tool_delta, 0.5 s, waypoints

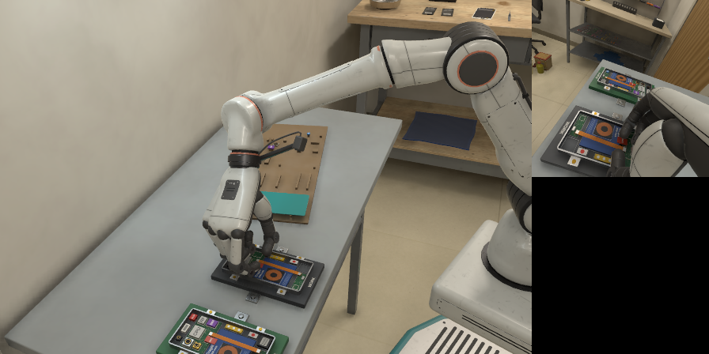R -45 687 690, 26 96 -11, -52 4 -85, 10, tips 24 44 154, 25 89 156, 9 62 105, -14 57 94, -30 55 85. Base. Camera 706, -3 57 82, 100 5 0

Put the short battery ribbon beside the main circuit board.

R500501501501499500499t500500500i499500501m500500500r500499500l500500500 B500500500
